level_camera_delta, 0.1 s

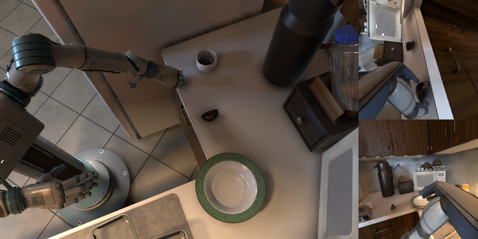R -334 705 171, 42 63 65, 91 -31 -29, 93, tips 15 -10 122, 21 103 119, 4 105 123, -13 105 119, -28 101 98. L -83 948 597, 40 77 50, -78 0 62, 28, tips 15 -15 122, 15 -79 123, 7 -36 87, -9 -31 79, -18 -32 70. Camera 1889, -7 91 41, 100 8 0

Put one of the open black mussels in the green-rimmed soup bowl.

R500500500 L503515503500500500501t500500500i500500500m500500500r500500499l500500500
